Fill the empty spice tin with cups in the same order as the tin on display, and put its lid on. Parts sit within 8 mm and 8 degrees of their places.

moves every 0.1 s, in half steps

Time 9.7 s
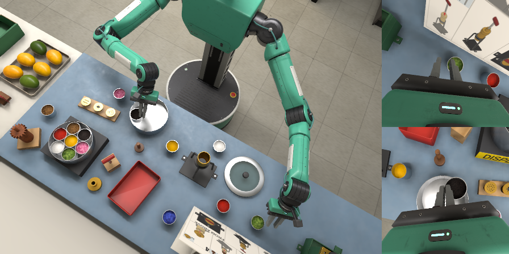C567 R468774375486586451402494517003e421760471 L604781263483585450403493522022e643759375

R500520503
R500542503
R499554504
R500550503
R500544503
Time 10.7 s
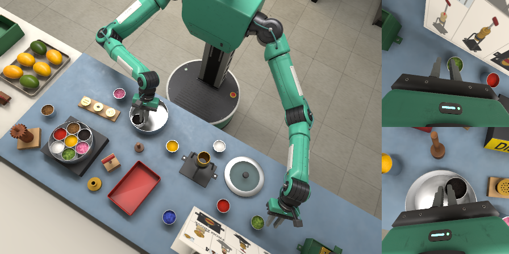C567 R468790375486586451401493516010e422767475 L604781263483585450403493522022e643759375

hold
R500494503
R500480503
R496464505500500500511
R487448517500502500500
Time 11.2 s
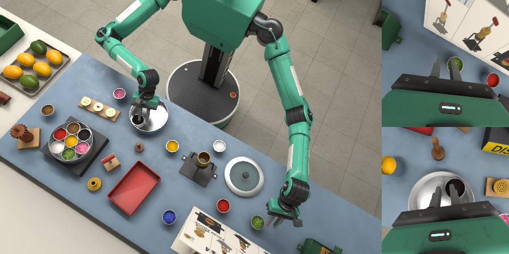C567 R467785375486586451402493516021e422765474 L604781263483585450403493522022e643759375

R474444533500506500500
R460458555500510500500
R445480571503516500500
R437500581503520500500
R437508581503520500500
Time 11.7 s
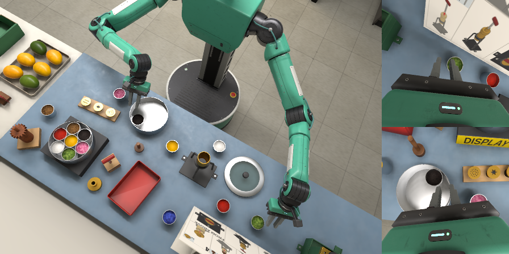C567 R455778391480587454404493529021e414762485 L604781263483585450403493522022e643759375

R441516579503518500500
R445518574503516500500
R452516562501510498500
R464512546500506500500
R482508527
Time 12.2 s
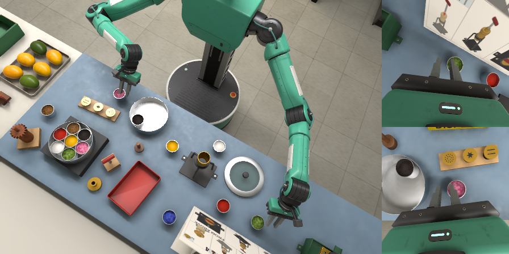C567 R443783406476587457408494538021e407762504 L604781263483585450403493522022e642759375

hold
hold
hold
R499514504
R499530507
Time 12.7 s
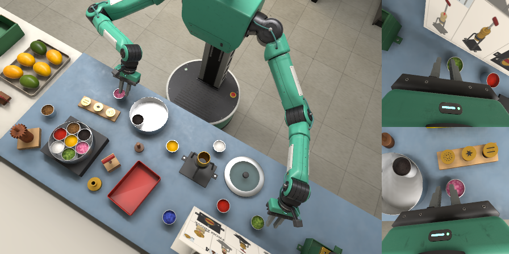C567 R443785407476587458408493538021e407762506 L604781263483585450403493522022e642759375

R499538507501500498500
R499532504
R500520503
hold
hold
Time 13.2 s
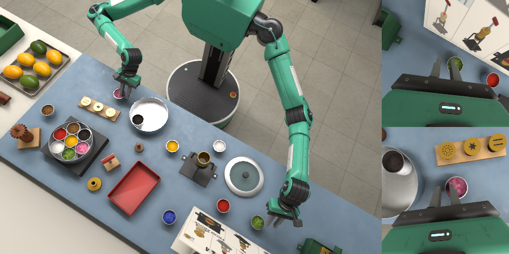C567 R443791407477588458408494538021e408765508 L604781263483585450403493522022e642759375

R499498502500500500478
hold
hold
hold
R500494503
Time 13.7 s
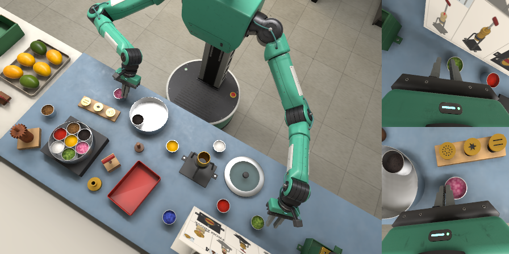C567 R442791407477588458408494538004e408765508 L604781263483585450403493522022e642759375

R500472503
R502444501
R511420493499498502500
R525414484499496502500
R550436465500492500500
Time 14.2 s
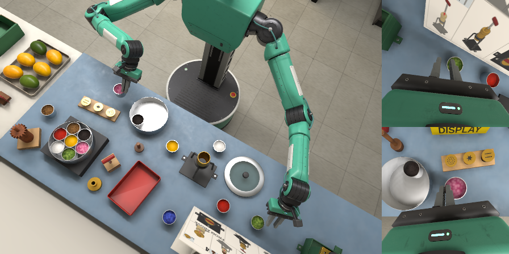C567 R446774405477587457407494536004e407760501 L604781263483585450403493522022e642759375

R569468450500490500500
R579494440500490500500
R580506443498490499500
R568510452
R550508465
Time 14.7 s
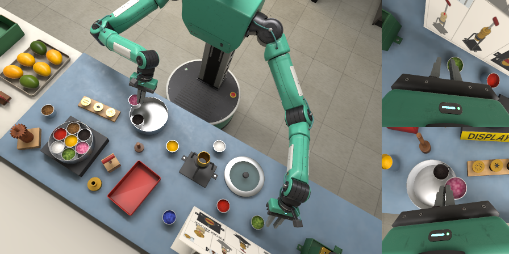C567 R465774390481588456405494529004e416761479 L604781263483585450403493522022e642759375

R526504482500498500500
hold
hold
hold
R498520503 L493512502
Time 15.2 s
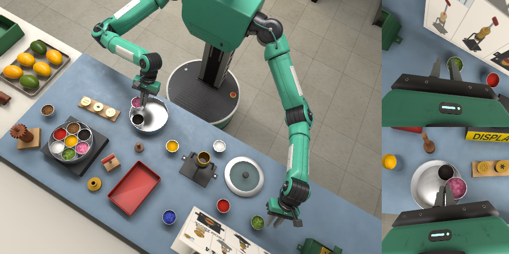C567 R467775389481588456404494529004e419761476 L604781263483585450403493522022e643759375

R498540503499502502500 L486526505
R498552503 L485532506
R499550502 L489530504
R500544503 L492530504
R499534504 L495526504
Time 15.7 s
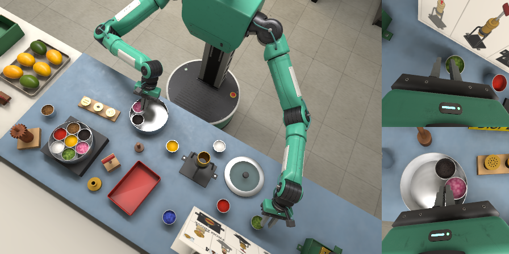C567 R467788389480587456405493529004e419767480 L601790263483585450403493522022e642763376

R499520504 L496516505
R499506502
R499500502
hold
R499500502498500499510 L499498502500500497478
R499500502498500499507
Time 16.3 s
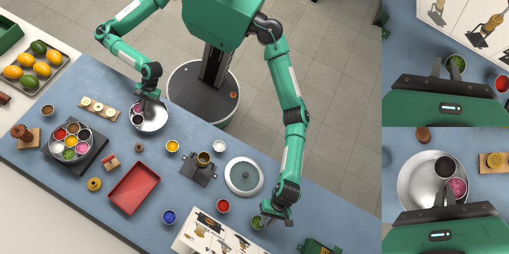C567 R467790389480587455405493529014e419768481 L601792263483585450403494522021e641764377

L500496503500500500500
hold
R500494503 L500492503
R500480503 L499466504
R495464504500500500511 L495436509e496482492
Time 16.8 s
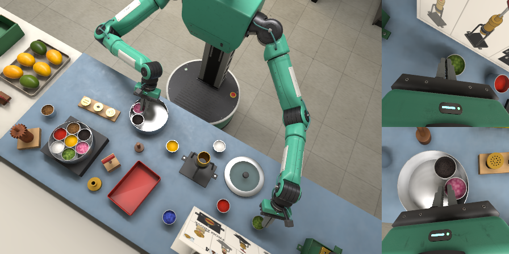C567 R467788389480587455405494529011e419768481 L601790263483585450403494522003e642763376

R473450502 L490414530500502500500e505484496
R449446501500502500500 L480414555500506500500
R421458497500504500500 L471436584500508500500
R404476494500508500500 L464466601500510500500
R394490493499508502500 L460488611500512500500
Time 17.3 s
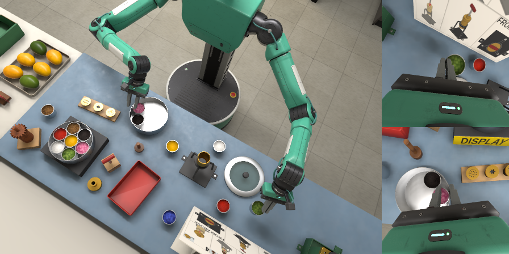C567 R452778388479587456406494532022e414761485 L595773279481585450404494527003e650762380

R391496494497510500500 L456496612500514500500
R391498494497510500500 L450500610503514500500e529520528
R391500494497510500500 L444500608503514500500
R391500491498510503500 L437500603502514501500
R389498493498512503500 L434500601500516500500
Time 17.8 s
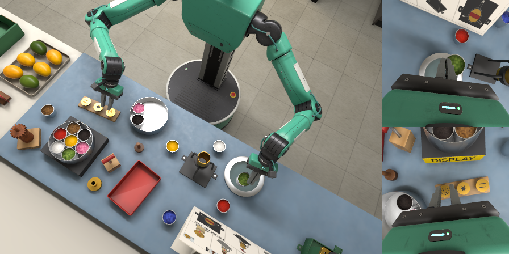C567 R423778385475586456409494541022e409758494 L582773306475585453408494538003e659766387

R391498494497512500500 L430502600500516500500
R392502495497512500500 L427502598503516500500
R394504493497510500500 L424500595503516500500
R392504492498510503500 L423500592500518500500e462526491
R392506492498510503500 L420502590500518500500
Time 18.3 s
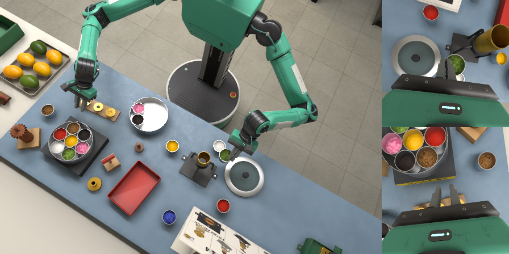C567 R394779383470585458413494550022e407755497 L563773331469585457414495551003e655770387

R394510493499510502500 L419502589502516501500
R397510493497510500500 L418498586502516501500
R401510491497508500500 L418498586500516500500
R416510493499504502500 L417500585500516500500
R438508495499502502500 L413500582502516501500
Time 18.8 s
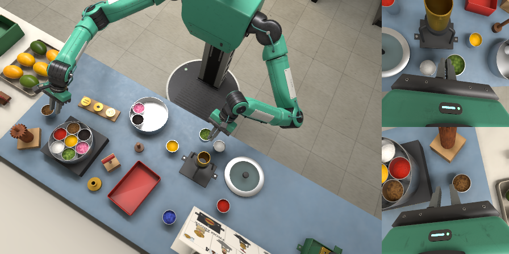C567 R368782381467585459417494556022e407753493 L541773353463585462422495563003e639776382

R468504498 L411500578502516501500e426502475
R492500501 L411502575500516500500e423496476
R502498501 L409502571500516500500e420488476
L406502569502516501500e416484478
L404502565502514501500e408490484
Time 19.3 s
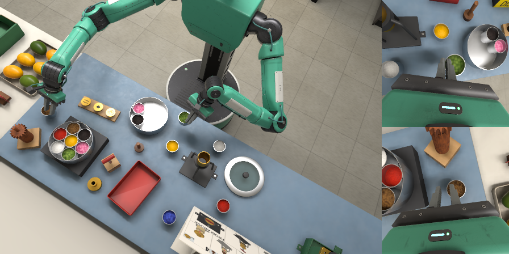C567 R363783380466584459418494556022e408752492 L516774372458585468432494573003e618775376

L402504561502514501500e402498492
L399504558500514500500e405482489
L399504556500512500500e406476493
L400502551500510503500
L402504548500510503500
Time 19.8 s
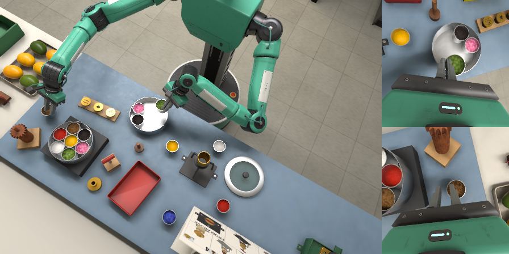C567 R363783380466584459418494556022e408752492 L489775387455585473441494580003e592771374

L417504539
L435502528500504500500
L466498514
hold
hold
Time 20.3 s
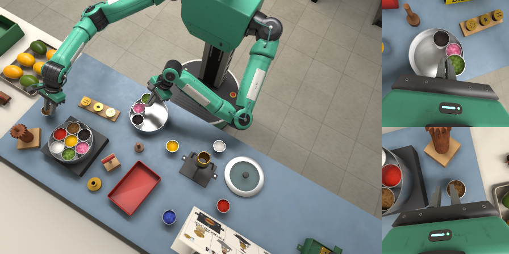C567 R363783380466584459418494556022e408752492 L475776393455585475444495583003e578770377

hold
hold
hold
R504496501 L503500500
L506500499
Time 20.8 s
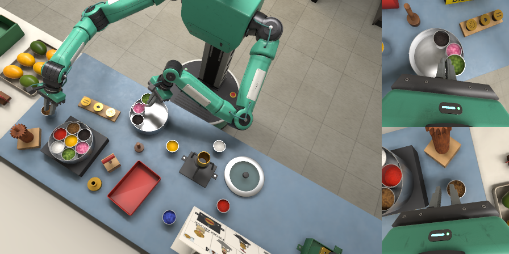C567 R363783380466584459418494556022e408752492 L475776393454585475444494583003e578770377

R504496501
hold
hold
L507514508500500503500
L512532514
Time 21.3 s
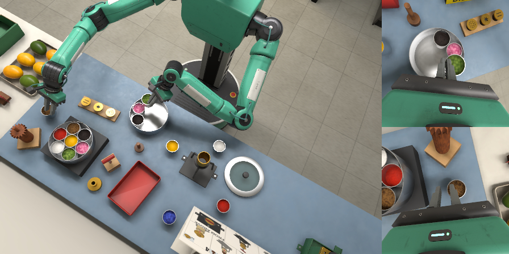C567 R363783380466584459418494556022e408752492 L476778393454585475444494583003e579771377

L511546511
L505550506
L502546501
L502536501
L503520500
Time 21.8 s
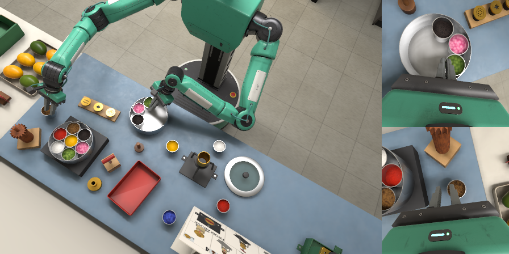C567 R363783380466585459418494556022e408752492 L477790395453585475444494583003e584777380

L503506500500500500510
L503504500500500500508
hold
hold
L503496502
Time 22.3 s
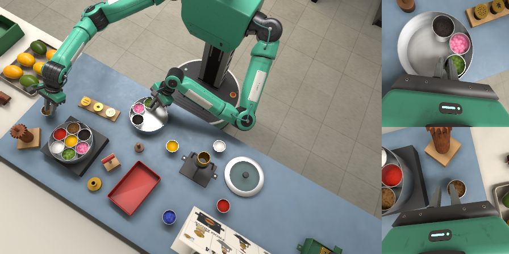C567 R363783380466585459418494556022e408752492 L477791395453585475444494583011e584778380

L503482502
L506464499500500500511
L525448487
L550442471500496500500
L577458456501492498500
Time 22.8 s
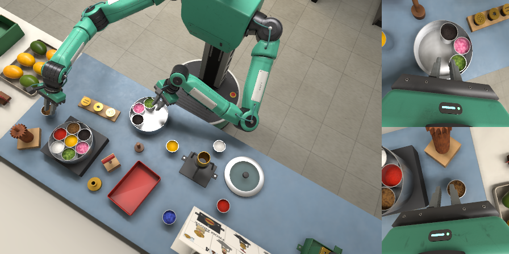C567 R363783380466584459418494556022e408752492 L483780391454585474442494581022e587774377

L593478446501490498500
L599492440501488498500
L599498440501484498500
L601500442501484498500
L599500440501484498500
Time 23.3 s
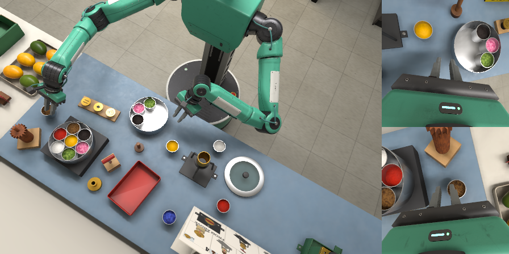C567 R363783380466584459418494556022e408752492 L509779375458586470433493574022e611772374

L599502440501484498500
L599502440501482498500
L601504442501482498500
L599504440501484498500
L599508440501486498500
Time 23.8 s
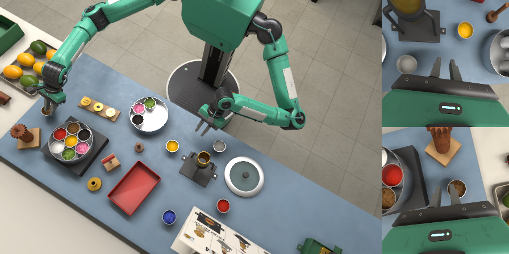C567 R363783380466584459418494556022e408752492 L535780359464587465422493563022e639768378

L599510440501486498500
L598512442501486498500
L593512446501488498500
L578510454500492500500
L561508467500496500500
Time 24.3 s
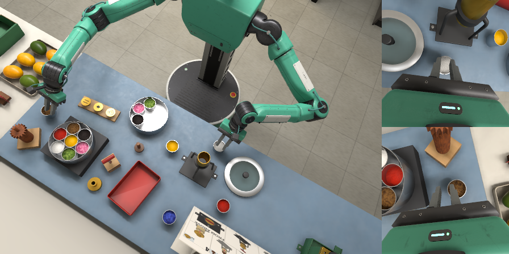C567 R364782380466584459418494556022e408752492 L558784345468587463417493555022e662759386

L535504481
hold
hold
hold
hold
hold
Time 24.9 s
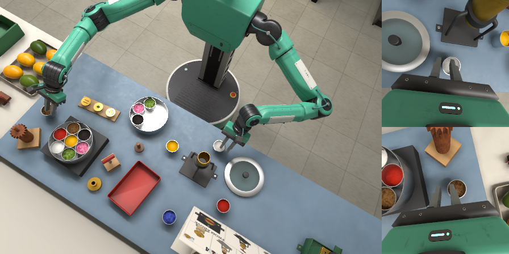C567 R364782380466584459418494556022e408752491 L561785343469587463416493554022e666757388

L500498503
L498498503
hold
hold
hold
L506512505500498500500
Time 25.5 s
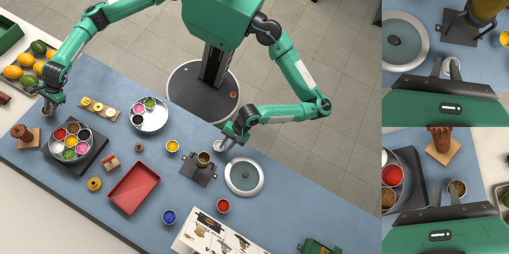C567 R364782380466584459418494556022e408752492 L560785344469587463416493554022e665758388

L512526507500498497500
L511532506
L505526504500500500500
L500516503
L502506501
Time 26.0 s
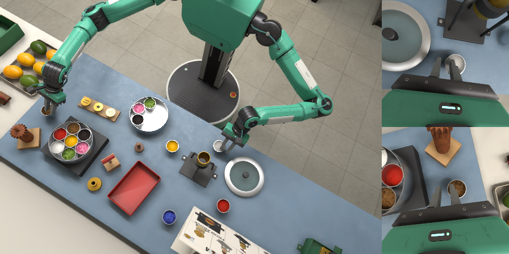C567 R364782380466584459418494556022e408752492 L562791344470588463416494554022e667759390

hold
hold
L500498503500500500478
hold
hold
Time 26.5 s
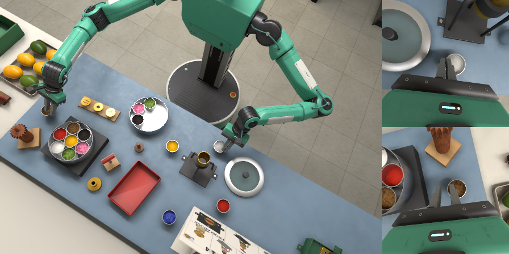C567 R364782380466584459418494556022e408752492 L562791344470588463416494554004e667759390

hold
L500494503
L500470503
L496440505
L479420514500504500500
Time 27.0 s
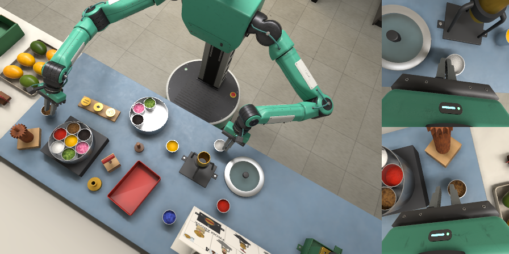C567 R364782380466584459418494556022e408752492 L562786345470588463416494554003e667757389

L456418527500508500500
L433438541500512500500
L414464552500516500500
L405484558500520500500
L402494558500520500500
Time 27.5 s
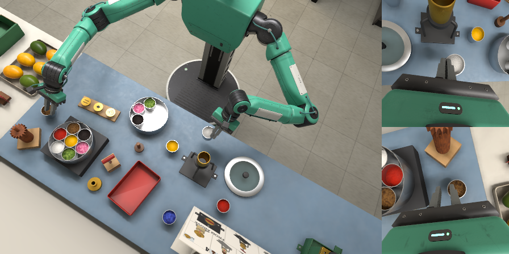C567 R363783380466584459418494556022e408752492 L544772355466588467423494563003e648761379

L402498561499522502500
L402500561499524502500
L403502559500524500500
L403502559502522501500
L405504558502520501500
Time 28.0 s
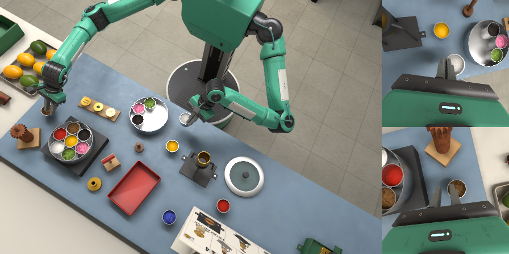C567 R363783380466584459418494556022e408752492 L517773370460588474437494578003e622767372

L405504558500520500500
L405506558500520500500
L409504556499516502500
L425504548500510503500
L445504535500506503500
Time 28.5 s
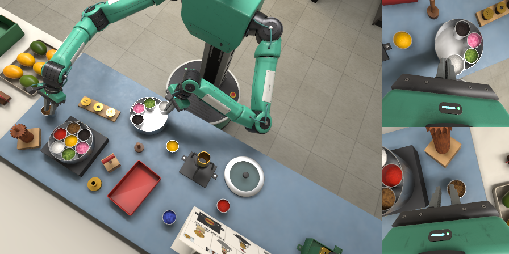C567 R363783380466585459418494556022e408752492 L495775383457588480449494586003e597768372

L471502518
L492498507
hold
hold
hold
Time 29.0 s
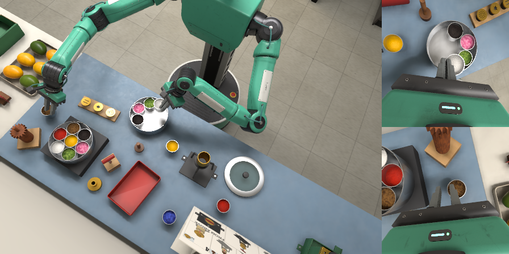C567 R363783380466584459418494556022e408752492 L489775387455587481451494587003e593769373

L502498501
L503510502
L502528504500502500500
L502544504
L502552504
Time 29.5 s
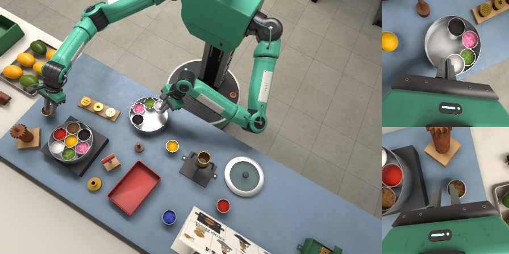C567 R363783380466584459418494556022e408752492 L489782387455588482452494587003e595771374

L503548502
L503540500
L503526500
L502512501
L503502502500500500510
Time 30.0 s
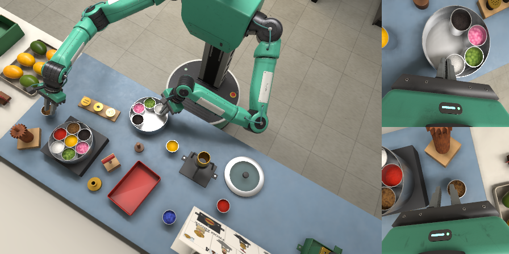C567 R363783380466584459418494556022e408752492 L489790387455587481452494587004e598776376

L503500502501500498508
hold
hold
L502488501
L502472501
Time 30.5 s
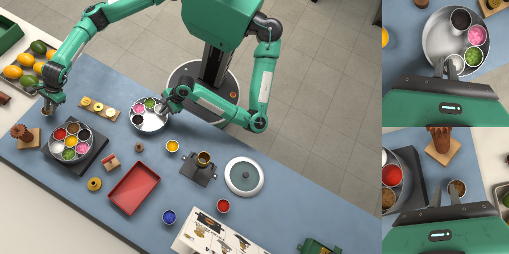C567 R363783380466584459418494556022e408752492 L489789388456588482451494587011e597775376

L515456494499500502511
L536446480
L561452467
L584468454498498499500
L594486447
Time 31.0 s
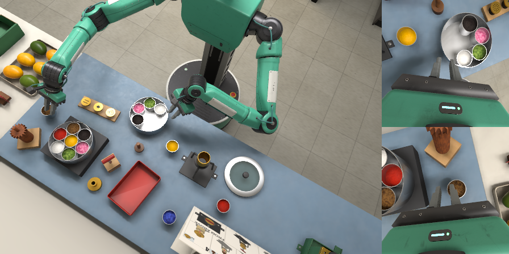C567 R363783380466584459418494556022e408752492 L500779381456588481451494587022e607770373

L597494444496498499500
L597498444496498499500
L597498444496496499500
L597498444
L594498444498498499500
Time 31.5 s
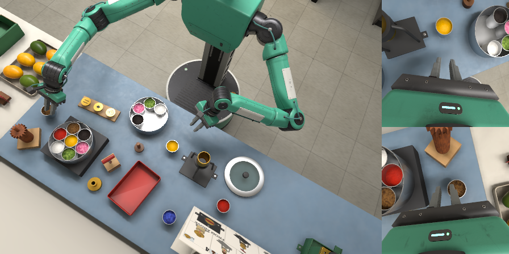C567 R363783380466584459418494556022e408752492 L528778364457587477449497586022e636765375

L594498441496496499500
L592498437496496499500
L590498436496496499500
L586498432
L582498427496496499500
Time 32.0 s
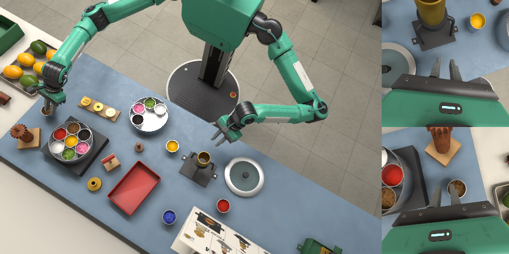C567 R364782380466584459418494556022e408752492 L551778347458587473446500584022e660757384

L579496422496496499500
L568498416496496499500
L554498408496496499500
L534502400
L513504396496498499500
